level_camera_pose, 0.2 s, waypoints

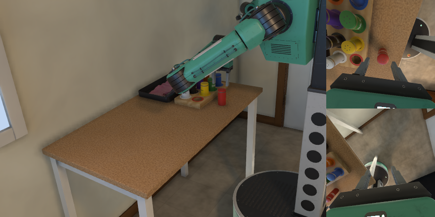R 461 576 2043, 0 100 1, 83 0 56, 61. L 245 656 1647, -2 100 1, 82 2 -58, 65. Base. Camera 779, -3 43 90, 100 8 0
R615644761500600501583500556061 L561664662498600501582502442065 B500500500

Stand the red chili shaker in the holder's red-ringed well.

L563666660498600501581502442065 B500499500
